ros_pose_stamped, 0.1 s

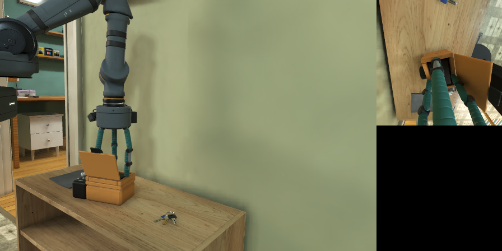R 406 161 89, 1 0 -100, -4 -100 0, 70. Camera 384 -649 351, 30 94 -14, 96 -29 4
pose: {position: {x: 0.4060, y: 0.1612, z: 0.0890}, orientation: {x: 1.000, y: -0.020, z: 0.003, w: 0.000}}
gripper: {position: 0.0698}

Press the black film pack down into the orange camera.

pose: {position: {x: 0.4060, y: 0.1614, z: 0.0885}, orientation: {x: 1.000, y: -0.019, z: 0.004, w: -0.001}}
gripper: {position: 0.0805}
